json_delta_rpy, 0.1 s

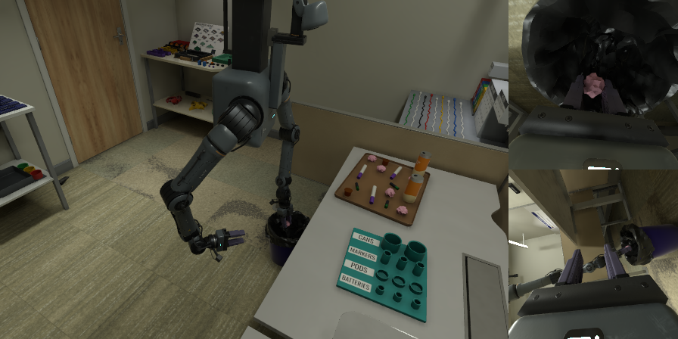R 33 -144 533, 78 62 -10, -8 -6 -100, 41. L 185 264 297, 23 -12 -97, 44 90 0, 36. Base. Camera 349 -1094 1581, -23 80 -56, 95 30 4

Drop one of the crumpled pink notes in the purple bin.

{"left": {"position": {"x": 0.1, "y": 0.4, "z": -0.7}, "grip": 0.36}}
